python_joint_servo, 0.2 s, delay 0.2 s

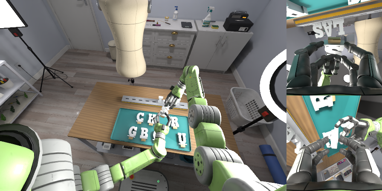R joints 0 34 37 19 143 149 -47, 554 -101 179, -39 38 -84, -89 7 45, 26, tips 18 -21 147, 18 21 147, -18 22 146, -18 -22 146. L joints -55 -15 22 70 -79 -57 18, 502 -79 128, 99 -11 -10, 13 98 17, 49, tips 18 32 146, 18 -33 147, -18 -7 140, -18 6 140. Torso joints 758. Base. Camera 108 9 837, 60 8 -79, 14 -99 0
right.servo_j([-0.005, 0.594, 0.652, 0.332, 2.497, 2.607, -0.818])
right.gripper.move(0.026)
right.move_thumb(0.018, -0.021, 0.147)
right.move_index(0.018, 0.021, 0.147)
right.move_middle(-0.018, 0.022, 0.146)
right.move_ring(-0.018, -0.022, 0.146)
left.servo_j([-0.963, -0.264, 0.386, 1.217, -1.382, -0.987, 0.310])
left.gripper.move(0.049)
left.move_thumb(0.018, 0.032, 0.146)
left.move_index(0.018, -0.033, 0.147)
left.move_middle(-0.018, -0.007, 0.140)
left.move_ring(-0.018, 0.006, 0.140)
torso.move(0.758)
base.move(0.000, 0.000, 0.000)

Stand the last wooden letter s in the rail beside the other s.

right.servo_j([-0.018, 0.544, 0.639, 0.385, 2.525, 2.576, -0.783])
right.gripper.move(0.012)
right.move_thumb(0.018, -0.013, 0.147)
right.move_index(0.018, 0.013, 0.147)
right.move_middle(-0.018, 0.016, 0.146)
right.move_ring(-0.018, -0.016, 0.146)
left.gripper.move(0.033)
left.move_thumb(0.018, 0.011, 0.141)
left.move_index(0.017, -0.003, 0.138)
left.move_middle(-0.018, -0.006, 0.139)
left.move_ring(-0.018, 0.005, 0.139)
